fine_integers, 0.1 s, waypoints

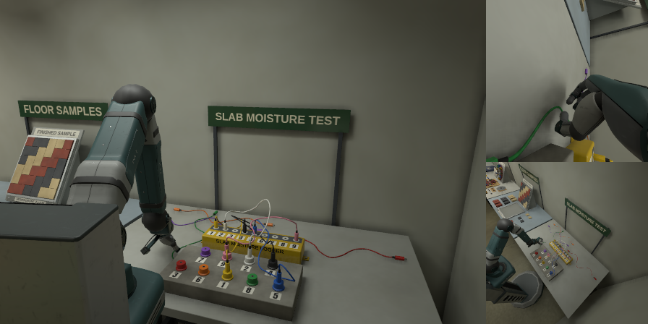R 572 18 16, 35 -42 -84, 77 64 0, 10, tips 17 29 106, 18 65 107, 6 43 74. Base. Camera -420 -315 597, 96 9 -25, 9 -100 0
57180,1796,1579,11106,23516,-3280,962,1730,2923,10623,1758,6456,10727,619,4313,7433,0,0,0

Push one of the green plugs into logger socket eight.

57085,1852,-270,11136,23439,-3315,987,1721,2902,10626,1710,6463,10727,575,4329,7436,1,0,-4
